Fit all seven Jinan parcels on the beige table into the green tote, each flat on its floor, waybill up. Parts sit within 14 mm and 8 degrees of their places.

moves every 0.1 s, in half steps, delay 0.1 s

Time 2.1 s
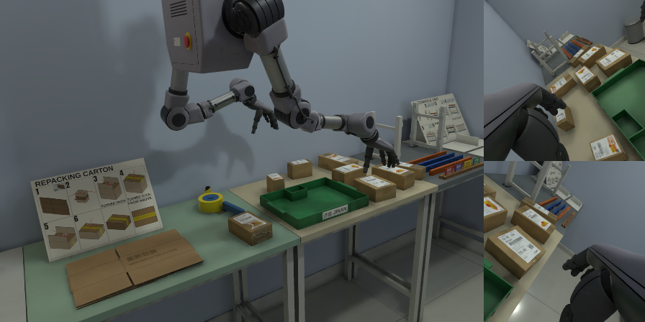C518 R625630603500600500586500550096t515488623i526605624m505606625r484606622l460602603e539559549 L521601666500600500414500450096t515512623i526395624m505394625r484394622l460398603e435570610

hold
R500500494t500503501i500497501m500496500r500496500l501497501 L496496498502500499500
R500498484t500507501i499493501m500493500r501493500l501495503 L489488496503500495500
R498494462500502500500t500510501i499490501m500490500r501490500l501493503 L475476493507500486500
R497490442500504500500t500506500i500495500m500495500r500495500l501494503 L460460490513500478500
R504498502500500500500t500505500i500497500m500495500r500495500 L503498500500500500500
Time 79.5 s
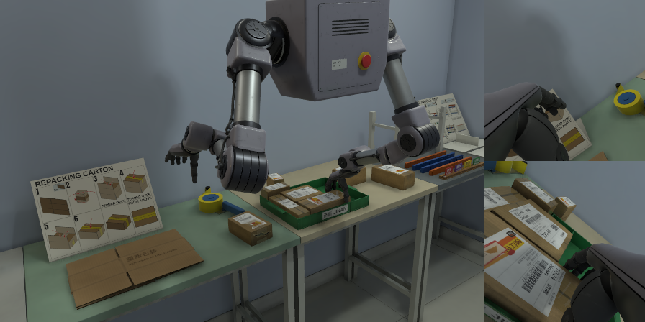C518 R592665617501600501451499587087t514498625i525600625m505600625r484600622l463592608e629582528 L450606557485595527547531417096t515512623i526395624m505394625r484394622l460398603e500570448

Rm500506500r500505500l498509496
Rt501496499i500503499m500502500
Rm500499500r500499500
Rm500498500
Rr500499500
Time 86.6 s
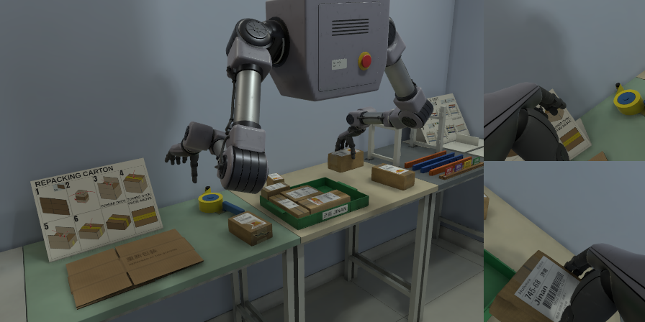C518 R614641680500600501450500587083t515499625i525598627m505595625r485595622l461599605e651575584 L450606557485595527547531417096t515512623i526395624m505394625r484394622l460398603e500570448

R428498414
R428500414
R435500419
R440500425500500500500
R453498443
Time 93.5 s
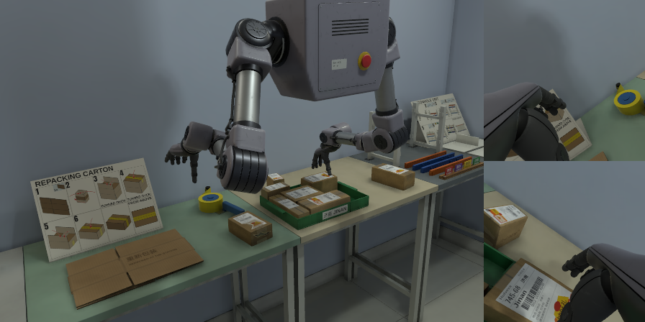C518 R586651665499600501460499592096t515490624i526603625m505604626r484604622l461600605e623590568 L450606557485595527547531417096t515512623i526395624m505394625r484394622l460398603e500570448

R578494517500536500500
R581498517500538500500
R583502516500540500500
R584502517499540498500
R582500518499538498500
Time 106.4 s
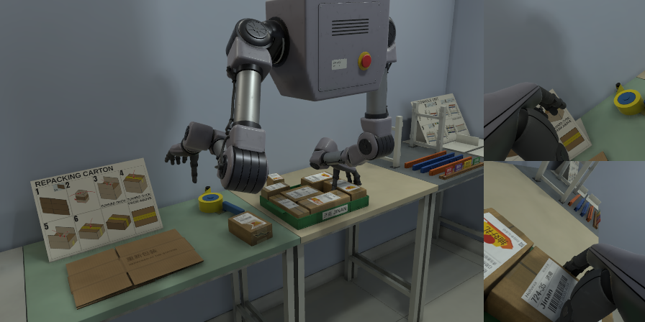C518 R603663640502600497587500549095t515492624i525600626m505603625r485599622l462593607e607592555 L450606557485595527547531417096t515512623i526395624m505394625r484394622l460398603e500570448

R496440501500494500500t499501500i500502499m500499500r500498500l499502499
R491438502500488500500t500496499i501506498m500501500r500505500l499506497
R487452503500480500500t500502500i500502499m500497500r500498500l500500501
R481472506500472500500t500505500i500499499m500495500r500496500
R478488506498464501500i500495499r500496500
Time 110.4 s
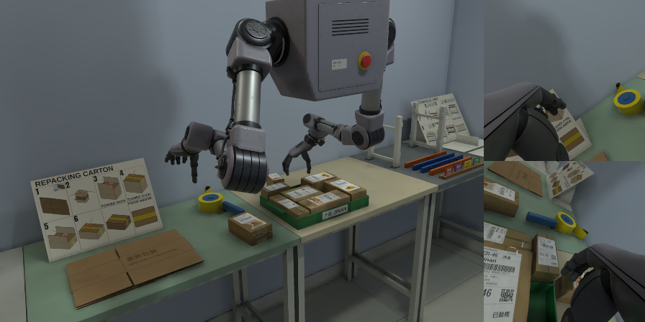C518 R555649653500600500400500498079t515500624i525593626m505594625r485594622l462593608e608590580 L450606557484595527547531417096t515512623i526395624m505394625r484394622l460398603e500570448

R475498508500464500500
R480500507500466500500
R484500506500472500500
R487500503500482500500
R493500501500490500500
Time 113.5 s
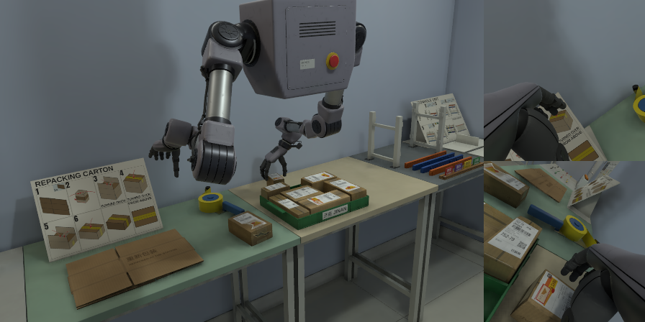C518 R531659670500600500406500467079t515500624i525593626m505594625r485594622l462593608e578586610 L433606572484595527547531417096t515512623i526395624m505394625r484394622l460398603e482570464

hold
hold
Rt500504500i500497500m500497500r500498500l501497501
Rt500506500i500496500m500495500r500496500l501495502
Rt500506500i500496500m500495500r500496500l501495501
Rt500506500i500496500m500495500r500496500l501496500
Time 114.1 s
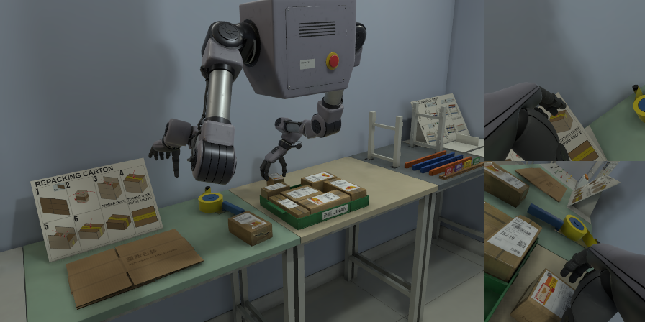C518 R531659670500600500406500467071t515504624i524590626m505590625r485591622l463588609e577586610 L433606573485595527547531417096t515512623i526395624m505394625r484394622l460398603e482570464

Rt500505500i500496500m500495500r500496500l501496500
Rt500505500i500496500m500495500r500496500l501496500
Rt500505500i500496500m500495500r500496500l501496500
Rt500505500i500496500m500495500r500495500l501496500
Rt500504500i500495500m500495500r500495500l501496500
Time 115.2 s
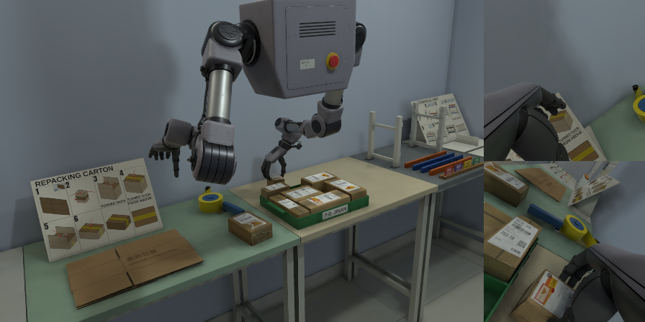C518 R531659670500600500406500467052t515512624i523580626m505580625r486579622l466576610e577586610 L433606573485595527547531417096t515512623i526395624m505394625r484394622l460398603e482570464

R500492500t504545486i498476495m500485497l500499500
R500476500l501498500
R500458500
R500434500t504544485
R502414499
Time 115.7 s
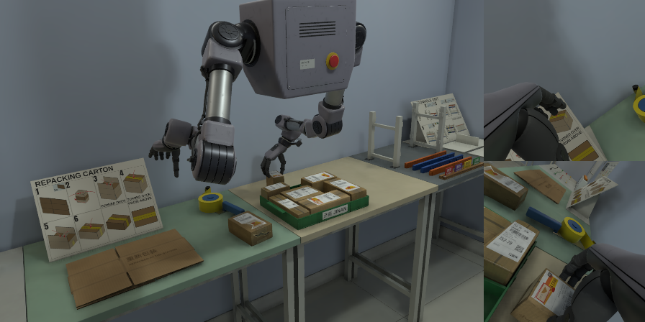C518 R531655670500600500406500467051t515514625i523580625m505580625r486580622l466575610e579586608 L433606572485595527547531417096t515512623i526395624m505394625r484394622l460398603e482570464

R509408495
R525418486499498498500
R544440472497496500500
R562464459498494501500
R580482449498492501500
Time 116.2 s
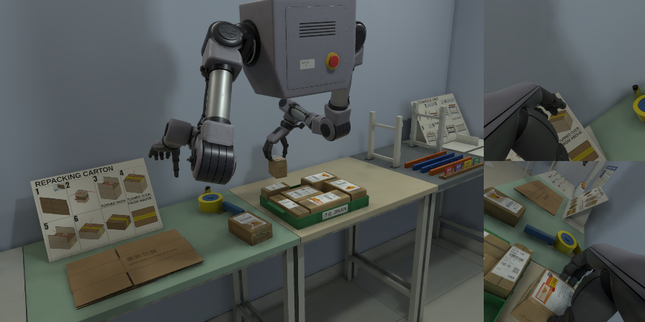C518 R536634667500600501406501466051t515514624i523580625m505580626r486580622l466574610e587588604 L433606573485595527547531417096t515512623i526395624m505394625r484394622l460398603e482570464

R589494444499492498500
R590500442499492498500
R592502441498490501500
R595502439498490501500
R596500440498490501500
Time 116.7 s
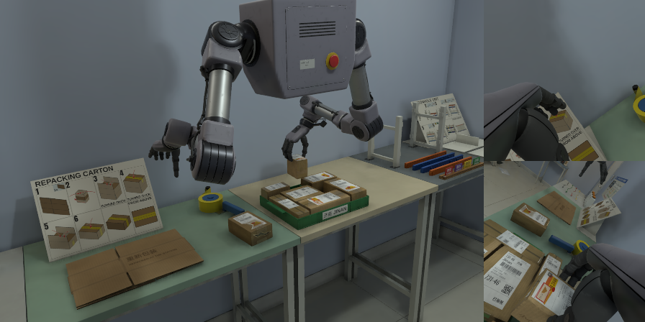C518 R558632653500600501409500459051t515515624i523580625m505580626r486580622l466574610e616586595 L433606572485595527547531417096t515512623i526395624m505394625r484394622l460398603e482570464

R589500444498492501500
R577500451499494498500
R559500462499494498500
R539500474
R521500487
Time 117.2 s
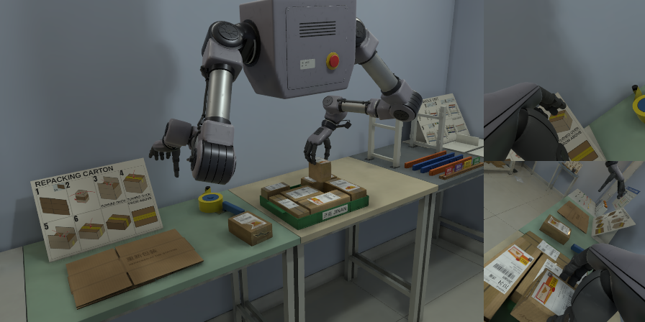C518 R579632640501600500412501453051t515515624i523580625m505580626r486580622l466574610e646568591 L433606572485595527547531417096t515512623i526395624m505394625r484394622l460398603e482570464

R507500496
hold
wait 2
R500500500
hold
R502504499500498500500
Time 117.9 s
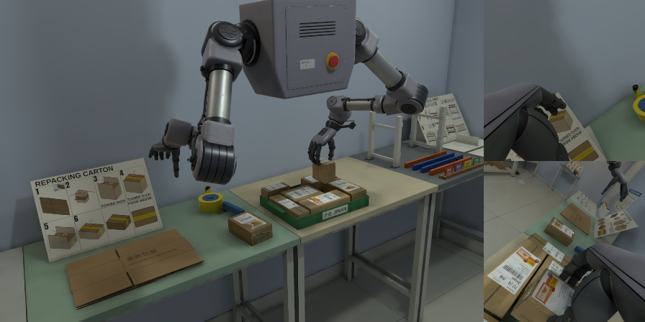C518 R581632638500600500412500452051t515515624i523580625m505580626r486580622l466574610e650564592 L433606572484595527547531417096t515512623i526395624m505394625r484394622l460398603e482570464

R500508497
R499512498t505544485m500485496
R499516498502498499500
R500522500
R500526500
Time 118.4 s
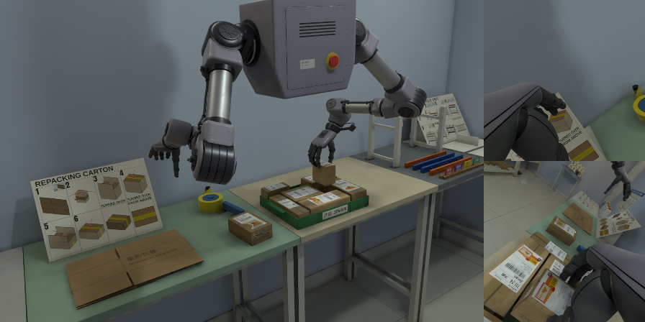C518 R581636638501600501413501451051t515515624i523580625m505580625r486580622l466574610e647566590 L433606573484595527547531417096t515512623i526395624m505394625r484394622l460398603e482570464

R500528503
R500530503
R498532504
R500538503
R498546501
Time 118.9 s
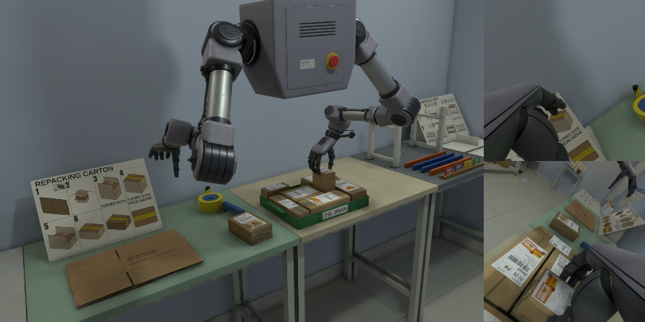C518 R581644638501600501413501450051t515515624i523580625m505580625r486580622l466574610e641573587 L433606572484595527547531417096t515512623i526395624m505394625r484394622l460398603e482570464

R502550499
R502548499
R502542499
R499530498
R500520500
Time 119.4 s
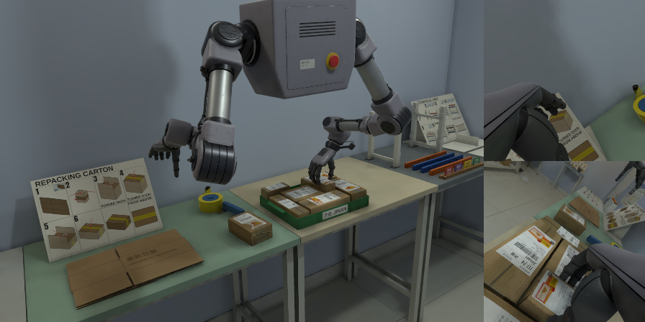C518 R581656638501600500413501450051t515515624i523580625m505580625r486580622l466574610e632579584 L433606572484595527547531417096t515512623i526395624m505394625r484394622l460398603e483570464

R501512502
R500508500
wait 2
Rt502524495i499487498m500492498r500497500
Rt499500500i500499500m500499500r500499500
Rt500499500i500501500m500501500r500501500l500501500
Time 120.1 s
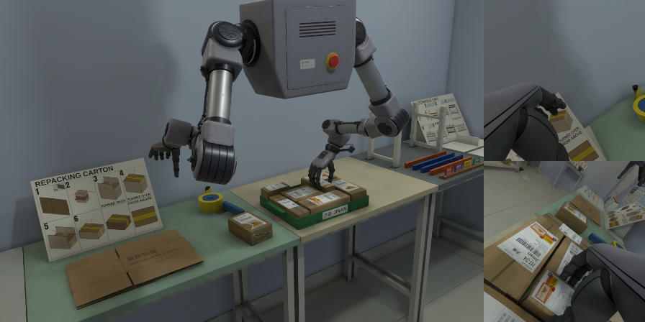C518 R581658638501600501413501450051t516514624i523580625m505580625r486580622l466574610e630581584 L433606573485595527547531417096t515512623i526395624m505394625r484394622l460398603e482570464

hold
Rt500501500i500501500m500501500r500502500l500502500
Rt500501500i500501500m500501500r500502500l500502500
Rt500497500i500505500m500505500r500505500l499505500
Rt500492499i501508500m500508500r499508500l498509500
Rt500490499i501510500m500510500r499509500l498511500
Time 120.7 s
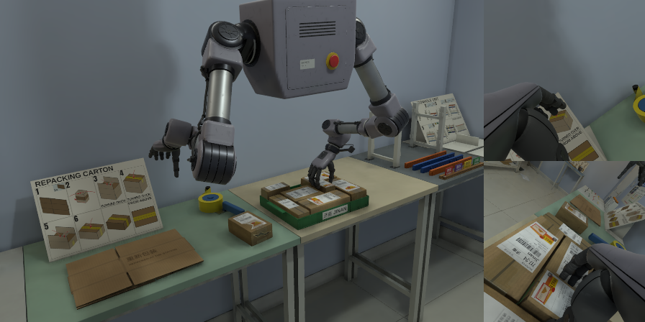C518 R581658638501600501413501450060t515510624i524585626m505585625r486585622l465579610e630581584 L433606573485595527547531417096t515512623i526395624m505394625r484394622l460398603e482570464

Rt500495500i501505500m500506500
Ri500501500m500501500r500501500
Rt500502501i500498500m500498500l500501500
R501496502i500498500r500498500l500501500
R500490500t500501500
R500476500i500499500m500499500
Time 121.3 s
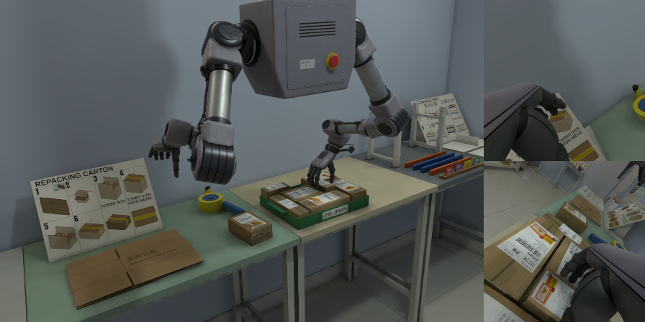C518 R581658638501600501413501450071t515504625i524590626m505590625r485591622l463589609e630581584 L433606572485595527547531417096t515512623i526395624m505394625r484394622l460398603e482570464

R500456500
R501432502
R501412502
R501406502
R503412500
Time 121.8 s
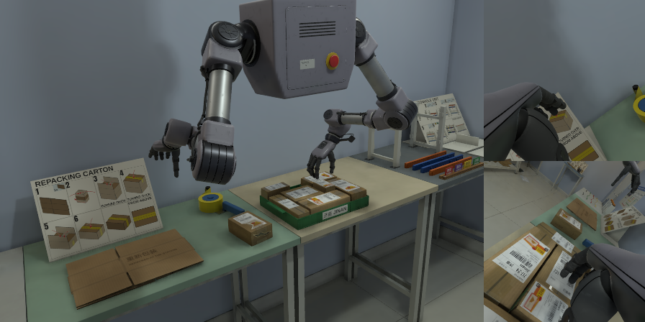C518 R581644638501600501413501450070t515504624i524589626m505589625r485590622l463589609e640574586 L433606572485595527547531417096t515512623i526395624m505394625r484394622l460398603e482570464

R500426500
R499452498
R499474498
hold
hold
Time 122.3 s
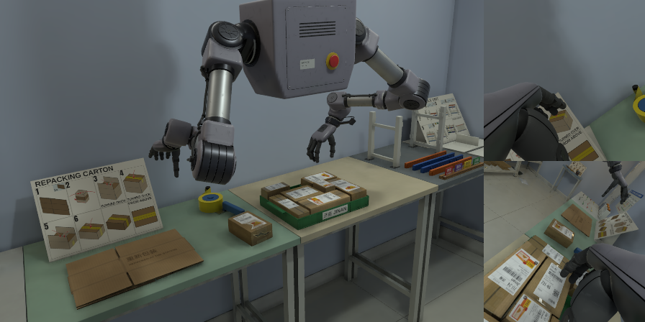C518 R581628638501600501413501450070t515504624i524589626m505589625r485590622l463589609e652559594 L433606572485595527547531417096t515512623i526395624m505394625r484394622l460398603e482570464

hold
hold
hold
hold
hold
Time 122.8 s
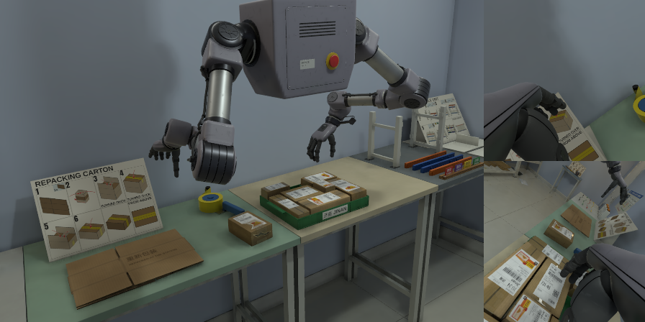C518 R581628638501600501413501450070t515504624i524589626m505589625r485590622l463589609e653559595 L433606573485595527547531417096t515512623i526395624m505394625r484394622l460398603e482570464

hold
hold
hold
hold
hold
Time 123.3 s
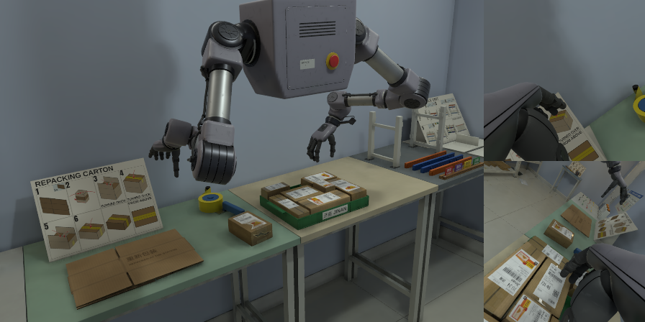C518 R581628638501600501413501450070t515504624i524589626m505589625r485590622l463589609e653559595 L433606573485595527547531417096t515512623i526395624m505394625r484394622l460398603e482570464

done
